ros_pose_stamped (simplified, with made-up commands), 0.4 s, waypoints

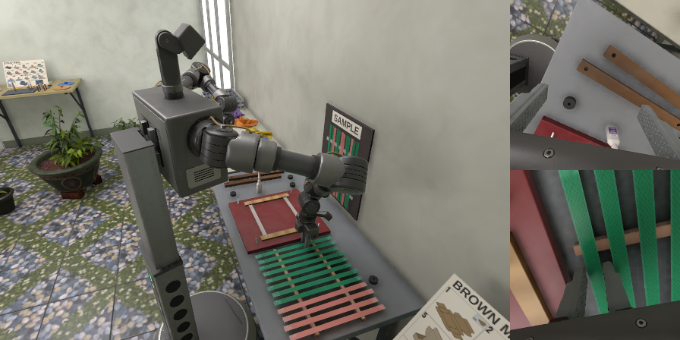R 397 -303 24, 0 0 -100, -29 -96 0, 21. L 386 296 177, 0 0 -100, 100 0 0, 110. Base. Camera -263 -936 908, 48 72 -51, 82 -57 -3
right_pose: {position: {x: 0.3971, y: -0.3034, z: 0.0244}, orientation: {x: -0.989, y: 0.147, z: 0.000, w: 0.001}}
right_gripper: {position: 0.0211}
left_pose: {position: {x: 0.3862, y: 0.2955, z: 0.1768}, orientation: {x: 0.707, y: 0.707, z: 0.001, w: 0.000}}
left_gripper: {position: 0.1100}
base: {forward: 0.0000, left: 0.0000, turn_left: 0.000}

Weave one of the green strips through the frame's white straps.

right_pose: {position: {x: 0.3962, y: -0.3041, z: 0.0251}, orientation: {x: -0.989, y: 0.147, z: -0.004, w: 0.000}}
right_gripper: {position: 0.0194}
left_pose: {position: {x: 0.3859, y: 0.2958, z: 0.1766}, orientation: {x: 0.706, y: 0.708, z: 0.001, w: 0.001}}
